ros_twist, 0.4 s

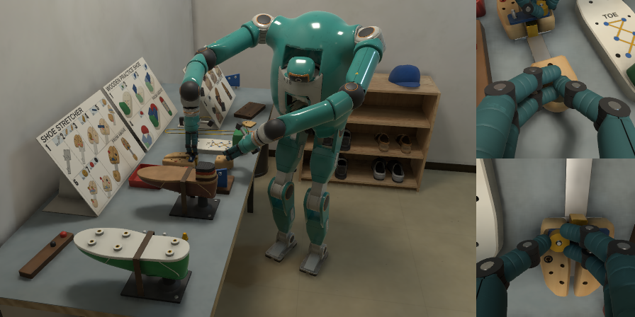R 587 -210 52, 0 1 -100, 89 45 1, 10, tips 0 -13 145, 12 12 146, -12 15 146. L 561 -70 61, 2 -79 -61, -100 -2 0, 0, tips 0 6 145, 12 -3 146, -12 -3 146. Base. Camera 1766 738 834, -74 -47 -48, -53 85 0

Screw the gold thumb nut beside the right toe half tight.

right_twist: {linear: {x: -0.001, y: 0.001, z: 0.001}, angular: {x: 0.00, y: 0.01, z: -0.50}}
right_gripper: {position: 0.000}
right_thumb: {thumb_x: 0.000, thumb_y: 0.000, thumb_z: 0.000}
right_index: {index_x: 0.000, index_y: 0.000, index_z: 0.000}
right_middle: {middle_x: 0.000, middle_y: 0.000, middle_z: 0.000}
left_twist: {linear: {x: 0.000, y: 0.000, z: 0.000}, angular: {x: 0.00, y: 0.00, z: 0.00}}
left_gripper: {position: 0.000}
left_thumb: {thumb_x: 0.000, thumb_y: 0.000, thumb_z: 0.000}
left_index: {index_x: 0.000, index_y: 0.000, index_z: 0.000}
left_middle: {middle_x: 0.000, middle_y: 0.000, middle_z: 0.000}
cmd_vel: {linear: {x: 0.000, y: 0.000}, angular: {z: 0.000}}
